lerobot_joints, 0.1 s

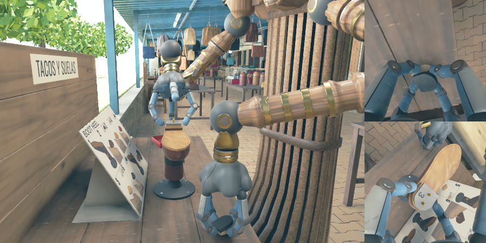R joints 42 42 -81 125 51 -88 88, 563 61 245, 19 51 -84, 94 -35 0, 60, tips 0 -40 179, 146 0 157, 0 40 178, -144 0 159. L joints 71 67 -114 107 60 -75 53, 557 360 28, 0 0 -100, -99 -15 0, 37, tips 0 26 176, 27 1 177, 1 -31 178, -28 2 177. Torso joints 397. Camera 909 852 433, -42 -88 -22, -90 43 0
{"right_j1.pos": 41.6, "right_j2.pos": 41.7, "right_j3.pos": -80.7, "right_j4.pos": 124.7, "right_j5.pos": 50.7, "right_j6.pos": -88.0, "right_j7.pos": 88.1, "right_grip.pos": 31, "right_thumb_x.pos": 0.0, "right_thumb_y.pos": -39.9, "right_thumb_z.pos": 178.7, "right_index_x.pos": 145.7, "right_index_y.pos": 0.0, "right_index_z.pos": 157.5, "right_middle_x.pos": 0.0, "right_middle_y.pos": 39.6, "right_middle_z.pos": 178.5, "right_ring_x.pos": -144.0, "right_ring_y.pos": 0.0, "right_ring_z.pos": 159.4, "left_j1.pos": 71.1, "left_j2.pos": 67.3, "left_j3.pos": -114.3, "left_j4.pos": 107.1, "left_j5.pos": 60.2, "left_j6.pos": -75.4, "left_j7.pos": 53.4, "left_grip.pos": 19, "left_thumb_x.pos": 0.0, "left_thumb_y.pos": 25.8, "left_thumb_z.pos": 176.0, "left_index_x.pos": 27.3, "left_index_y.pos": 0.7, "left_index_z.pos": 177.1, "left_middle_x.pos": 0.7, "left_middle_y.pos": -30.7, "left_middle_z.pos": 177.8, "left_ring_x.pos": -28.0, "left_ring_y.pos": 2.1, "left_ring_z.pos": 176.8, "t1.pos": 396.8}

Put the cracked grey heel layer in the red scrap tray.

{"right_j1.pos": 41.6, "right_j2.pos": 41.7, "right_j3.pos": -80.7, "right_j4.pos": 124.7, "right_j5.pos": 50.7, "right_j6.pos": -88.0, "right_j7.pos": 88.0, "right_grip.pos": 25, "right_thumb_x.pos": 0.0, "right_thumb_y.pos": -31.9, "right_thumb_z.pos": 178.7, "right_index_x.pos": 145.5, "right_index_y.pos": 0.0, "right_index_z.pos": 158.2, "right_middle_x.pos": 0.0, "right_middle_y.pos": 32.1, "right_middle_z.pos": 178.5, "right_ring_x.pos": -146.5, "right_ring_y.pos": 0.0, "right_ring_z.pos": 157.0, "left_j1.pos": 71.0, "left_j2.pos": 67.2, "left_j3.pos": -114.3, "left_j4.pos": 107.0, "left_j5.pos": 60.1, "left_j6.pos": -75.3, "left_j7.pos": 53.3, "left_grip.pos": 11, "left_thumb_x.pos": 0.0, "left_thumb_y.pos": 20.3, "left_thumb_z.pos": 173.5, "left_index_x.pos": 19.3, "left_index_y.pos": 1.2, "left_index_z.pos": 173.1, "left_middle_x.pos": 0.2, "left_middle_y.pos": -23.2, "left_middle_z.pos": 174.8, "left_ring_x.pos": -21.0, "left_ring_y.pos": 1.6, "left_ring_z.pos": 173.8, "t1.pos": 396.8}
